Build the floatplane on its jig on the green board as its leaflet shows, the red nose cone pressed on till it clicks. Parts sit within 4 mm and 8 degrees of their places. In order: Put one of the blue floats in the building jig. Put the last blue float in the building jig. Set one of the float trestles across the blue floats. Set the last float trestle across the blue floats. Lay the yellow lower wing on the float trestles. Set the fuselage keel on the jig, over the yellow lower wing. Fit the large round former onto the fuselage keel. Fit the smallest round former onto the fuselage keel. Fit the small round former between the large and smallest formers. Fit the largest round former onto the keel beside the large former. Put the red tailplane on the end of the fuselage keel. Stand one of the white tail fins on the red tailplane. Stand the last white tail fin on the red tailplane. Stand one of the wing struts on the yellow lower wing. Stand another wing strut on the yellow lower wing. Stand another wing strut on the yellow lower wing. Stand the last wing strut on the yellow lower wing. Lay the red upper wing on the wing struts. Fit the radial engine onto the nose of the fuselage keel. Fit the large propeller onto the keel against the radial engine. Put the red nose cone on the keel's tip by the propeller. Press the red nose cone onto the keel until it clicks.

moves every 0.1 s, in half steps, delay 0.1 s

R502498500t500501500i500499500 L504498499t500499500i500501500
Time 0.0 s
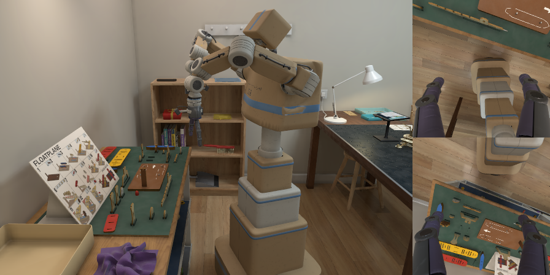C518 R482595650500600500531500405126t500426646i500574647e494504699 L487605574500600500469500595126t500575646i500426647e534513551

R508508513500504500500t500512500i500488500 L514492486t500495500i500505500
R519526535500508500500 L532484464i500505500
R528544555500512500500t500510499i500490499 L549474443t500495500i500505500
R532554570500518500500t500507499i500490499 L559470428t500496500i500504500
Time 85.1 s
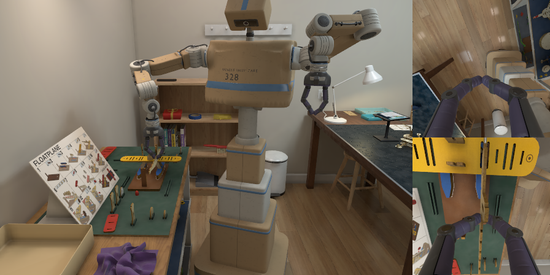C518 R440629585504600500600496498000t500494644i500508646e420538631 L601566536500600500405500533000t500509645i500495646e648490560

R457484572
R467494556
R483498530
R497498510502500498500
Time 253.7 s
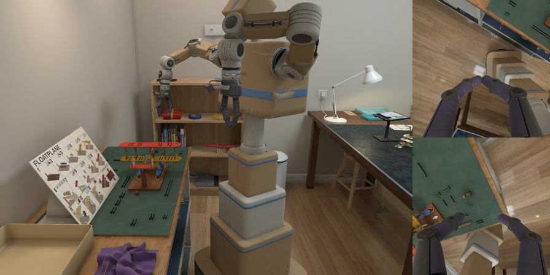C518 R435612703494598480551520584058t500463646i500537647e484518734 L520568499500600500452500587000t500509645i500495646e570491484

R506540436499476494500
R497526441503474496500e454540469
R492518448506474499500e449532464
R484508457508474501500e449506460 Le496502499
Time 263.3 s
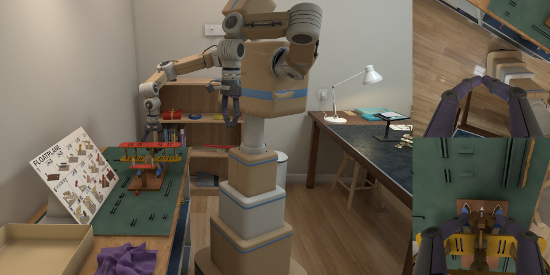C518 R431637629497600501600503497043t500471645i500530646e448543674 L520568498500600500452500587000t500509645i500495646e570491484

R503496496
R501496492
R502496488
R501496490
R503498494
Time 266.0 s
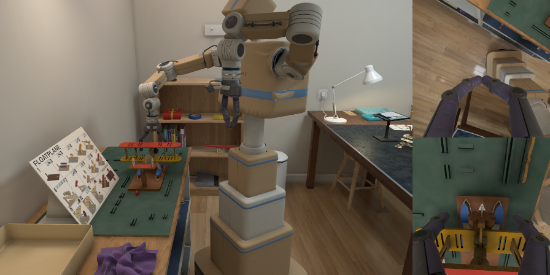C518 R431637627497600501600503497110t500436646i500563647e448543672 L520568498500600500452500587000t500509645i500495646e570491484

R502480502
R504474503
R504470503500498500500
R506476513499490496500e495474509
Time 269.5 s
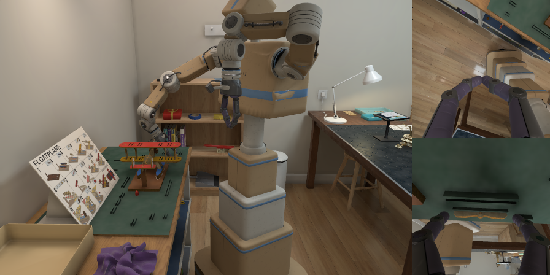C518 R454657653558582499502500600111t500436646i500563647e453556663 L520568499500600500452500587000t500509645i500495646e570491484

hold
hold
hold
Rt500507500i500495500
hold
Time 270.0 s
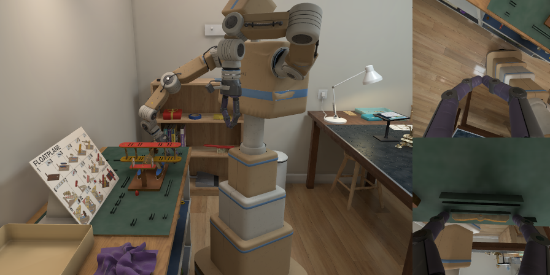C518 R455658653558582499502500600110t500436646i500563647e453558664 L520568498500600500452500587000t500509645i500495646e570491484

Ri500495500
Rt500498500i500495500
Rt500496500i500495500
Ri500495500
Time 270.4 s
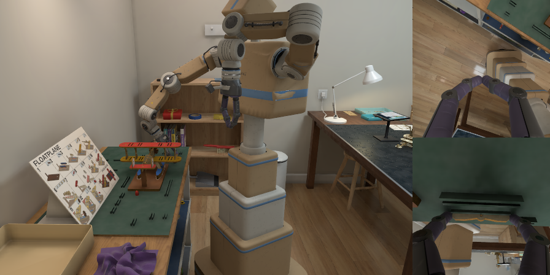C518 R455658653558582499502500600100t500440646i500557646e453558664 L520568498500600500452500587000t500509645i500495646e570491484

Rt500501500i500499500
Rt500507501i500492501
Rt500511501i500486501
Rt500513501i500481501
hold
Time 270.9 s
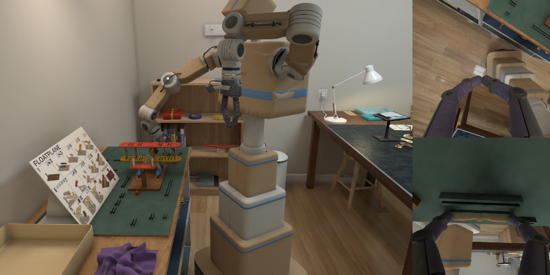C518 R455658653558582499502500600095t500442646i500554647e453558664 L520568499500600500452500587000t500509645i500495646e570491484

Rt500513501i500480500
R502492502
R502480502
R504476501497504504500
R500476500494512515500
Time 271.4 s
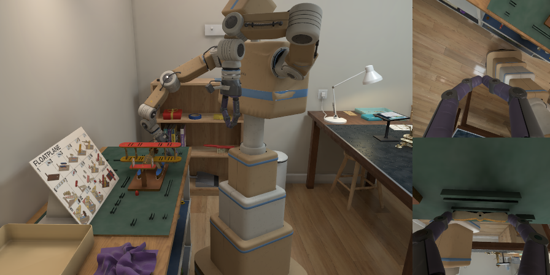C518 R455656653557582498502500600095t500442647i500553647e452556665 L520568498500600500452500587000t500509645i500495646e570491484

R494478497488516523500
R489478494486520526500
R491480495484520526500
R491480493484520526500
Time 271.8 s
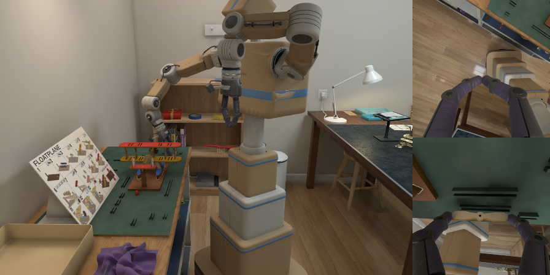C518 R453652652541590485514510599095t500442647i500553647e451549685 L520568499500600500452500587000t500509645i500495646e570491484

R493482493484520524500
R493484493482522524500
R493484493482522524500
R493484495482520524500
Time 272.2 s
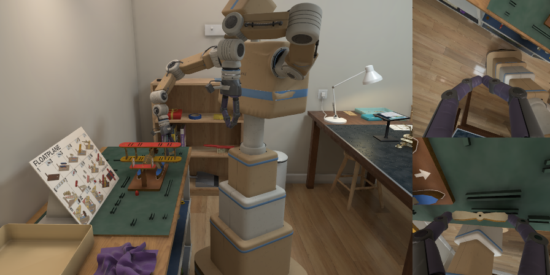C518 R450649650521593469525525593095t500442647i500553647e456545703 L520568499500600500452500587000t500509645i500495646e570491484

R495486495482520524500
R495488493482520524500
R495488493480520523500
R493486493480520523500
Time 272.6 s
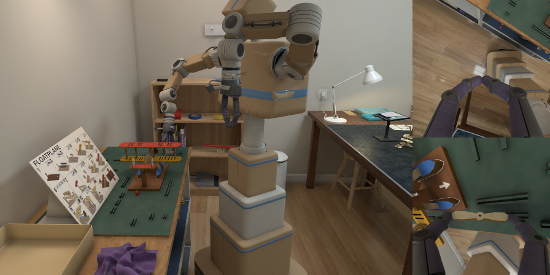C518 R447647648500590456533541585095t500442647i500553647e463543714 L520568499500600500452500587000t500509645i500495646e570491484

R493488493480520523500
R495490493480520523500
R495490493480520523500
R495490493478520525500
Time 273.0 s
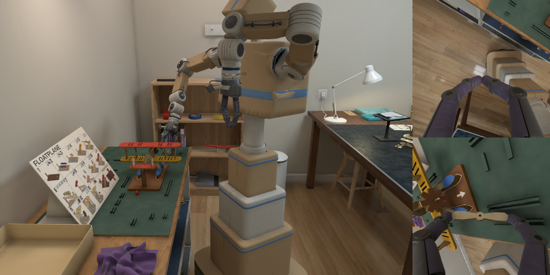C518 R445644646478581446537558572095t500442647i500553647e469544720 L520568499500600500452500587000t500509645i500495646e570491484

R495490491478518525500
R495492491478518523500
R495492491478518523500
R495492491478518523500
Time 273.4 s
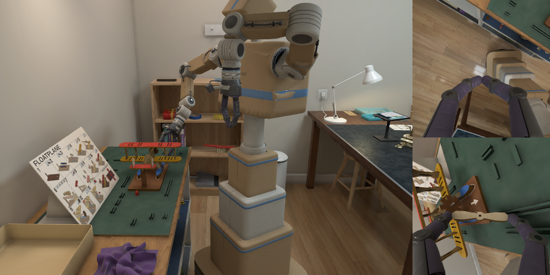C518 R442642644457567439535575557095t500442647i500553647e472549721 L520568499500600500452500587000t500509645i500495646e570491484

R493494491478518523500
R494494489476518525500
R492494489476518525500
R492494489476516523500
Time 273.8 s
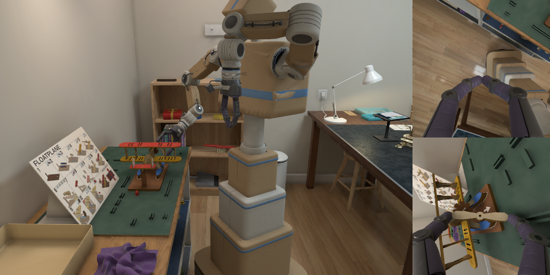C518 R440640642440548436528588539095t500442647i500553647e476560718 L520568499500600500452500587000t500509645i500495646e570491484

R492496489476516523500
R490496488476516523500
R490498486476516525500
R488498486476516525500
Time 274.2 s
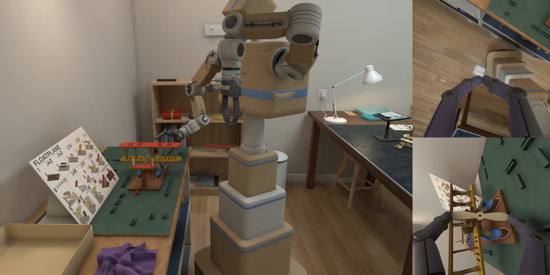C518 R436639640427525437516597520095t500442647i500553647e482573711 L520568499500600500452500587000t500509645i500495646e570491484

R486498486476516523500e560566440
R484498483477514521500e565562433
R489500490483512516500e549546441
hold
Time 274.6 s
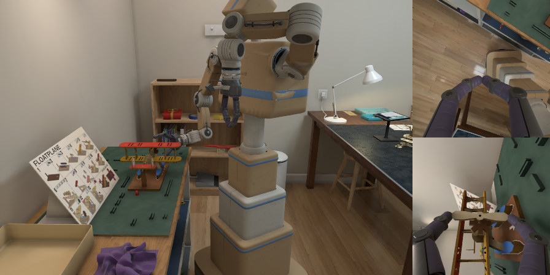C518 R433638637418502442502600501095t500442647i500553647e495587698 L520568499500600500452500587000t500509645i500495646e570491484

hold
hold
hold
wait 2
R500498498
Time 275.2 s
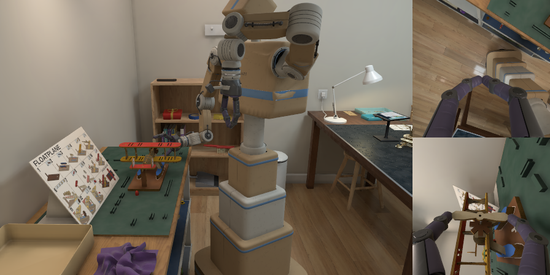C518 R433638637417500444500600500095t500442647i500553647e497590695 L520568499500600500452500587000t500509645i500495646e570491484

hold
hold
hold
R503500492
R504502486500500502500
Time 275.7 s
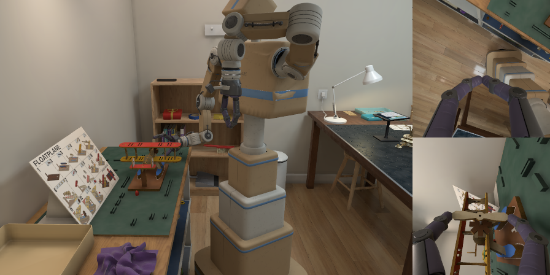C518 R432639637417500444500600500095t500442647i500553647e497590694 L520568499500600500452500587000t500509645i500495646e570491484

R503500490
R503498496
hold
hold
R501498496
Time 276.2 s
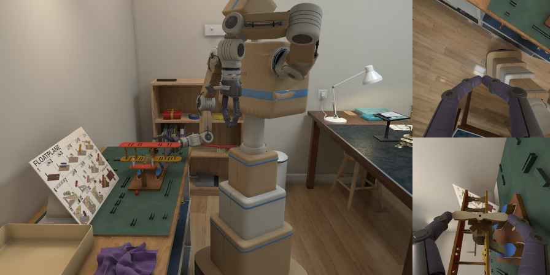C518 R433639635417499444499600500095t500442647i500553647e498591692 L520568498500600500452500587000t500509645i500495646e570491484

R501498492e506502501
R501498492e508502501
R503496494e504500501
Re502500500
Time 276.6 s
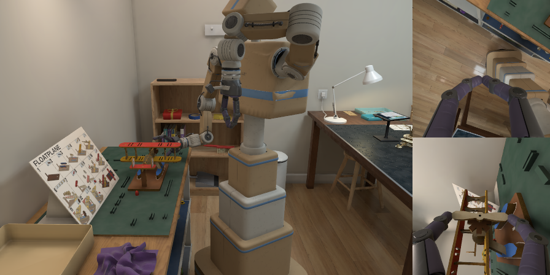C518 R433639634417499444499600500095t500442647i500553647e499591692 L520568499500600500452500587000t500509645i500495646e570491484

hold
hold
R501498496
R500498490
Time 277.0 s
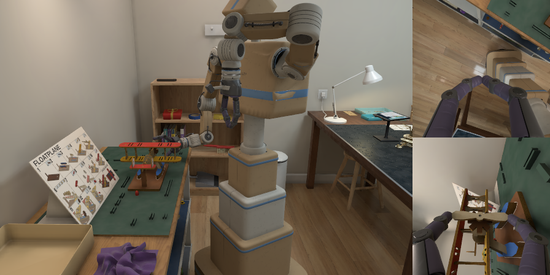C518 R433639633417499444499600500095t500442647i500553647e500591692 L520568498500600500452500587000t500509645i500495646e570491484

R500498486
R502498486e507502495
R501498492
hold
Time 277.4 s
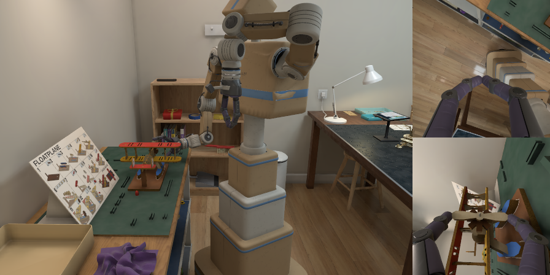C518 R433639630417499444499600500095t500442647i500553647e500592691 L520568498500600500452500587000t500509645i500495646e570491484

hold
Rt500510500i500486500
Rt500503500i500495500
Rt500499500i500501500
Rt500497500i500503500
Rt500495500i500505500
Ri500507500
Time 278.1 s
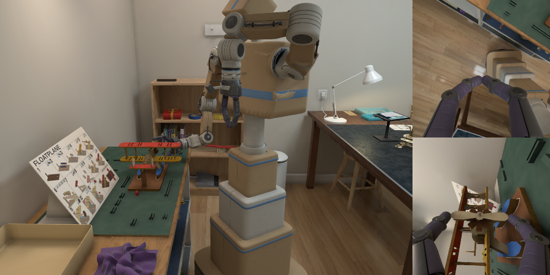C518 R433639630417499444499600500100t500439646i500555647e500592691 L520568498500600500452500587000t500509645i500495646e570491484

Rt500499500i500505500
Rt500502500
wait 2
Rt500501500
hold
R502496502
R504496515
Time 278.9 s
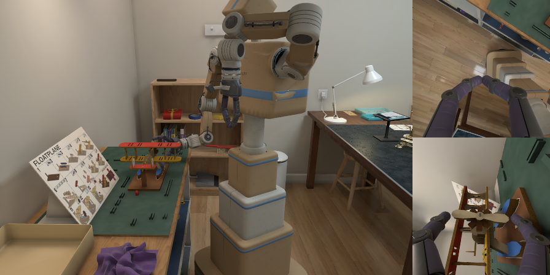C518 R433639630417499444499600500106t500438646i500561647e500592691 L520568498500600500452500587000t500509645i500495646e570491484

R506498527498500498500e511492524
R504494539487500480500
R499486546475502462500
R487478545467504449500
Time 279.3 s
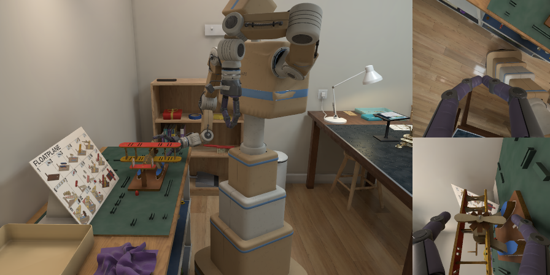C518 R433639635417503444506600496106t500438646i500561647e501590697 L520568498500600500452500587000t500509645i500495646e570491484

R476470539464506442500
R471464532462510442500
R468462523464514442500
R467464517466518442500
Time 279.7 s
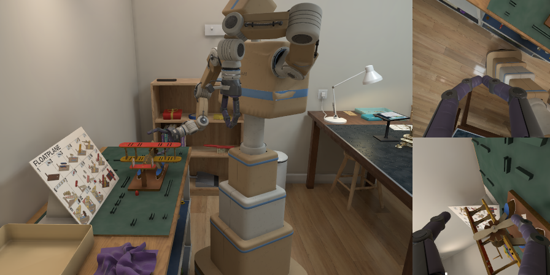C518 R428634643419523446544585470106t500438646i500561647e493576715 L520568499500600500452500587000t500509645i500495646e570491484

R466464511466520442500
R463462506466524442500
R464464501468528443500
R471466492470532443500
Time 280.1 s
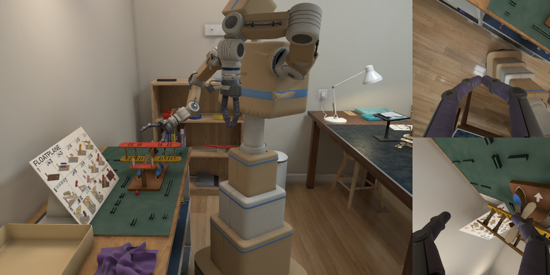C518 R420627646426544450567549443106t500438646i500561647e485561723 L520568499500600500452500587000t500509645i500495646e570491484

R476462482470536443500
R488466470472538445500
R498468461474540445500
R510472459478542448500
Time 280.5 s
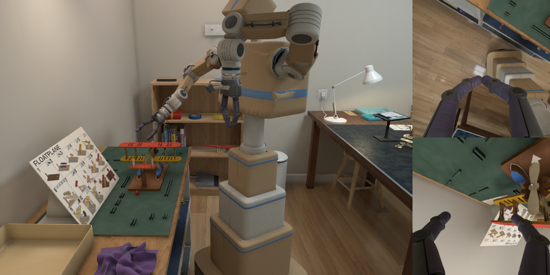C518 R415621642435562456560506420106t500438646i500561647e477552723 L520568499500600500452500587000t500509645i500495646e570491484

R519476456479546448500
R523478455481548449500
R526478451483552449500e431516407
R528478450487552452500e425498394
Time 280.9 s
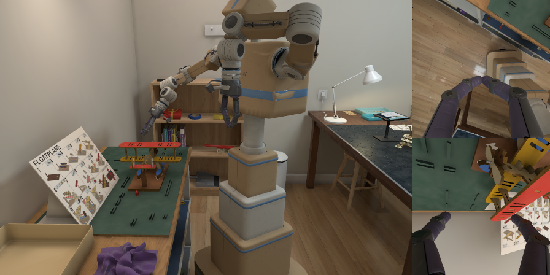C518 R419616633448578465526475407106t500438646i500561647e468555713 L520568499500600500452500587000t500509645i500495646e570491484

R532478448491554454500e426478390
R534478450494550459500e430452398
R531480458497542467500e444434417
R522488475499526480500e467454449
